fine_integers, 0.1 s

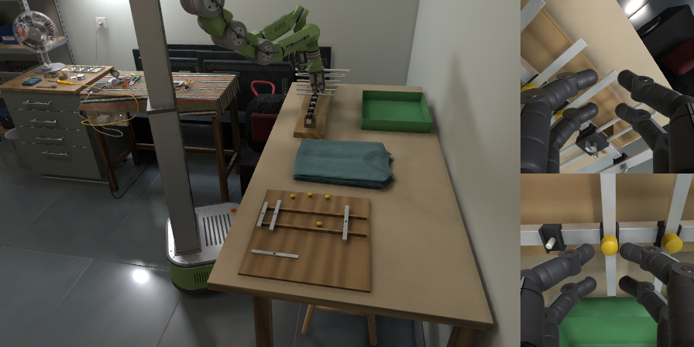R 593 77 124, 17 -8 -98, 40 92 0, 23, tips 18 -19 147, 18 20 146, -18 19 147, -18 -19 146. L 555 283 162, 0 0 -100, -45 89 0, 18, tips 18 17 147, 18 -17 147, -18 -16 146, -18 16 147. Base. Camera -2 -1631 827, 14 83 -54, 98 -20 -4
59287,7735,12412,6086,28946,-624,2258,1837,-1895,14652,1842,1963,14623,-1842,1923,14650,-1842,-1928,14642,55518,28292,16189,7239,-30527,9,1760,1840,1682,14668,1842,-1678,14683,-1843,-1649,14645,-1842,1646,14657,0,0,0

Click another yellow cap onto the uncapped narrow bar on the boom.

59101,7383,13612,6094,28945,-622,2254,1837,-1965,14635,1842,1995,14631,-1842,1977,14655,-1842,-1931,14628,55516,28277,16195,7240,-30528,13,1788,1840,1641,14667,1842,-1664,14694,-1842,-1577,14630,-1842,1634,14661,-6,2,0
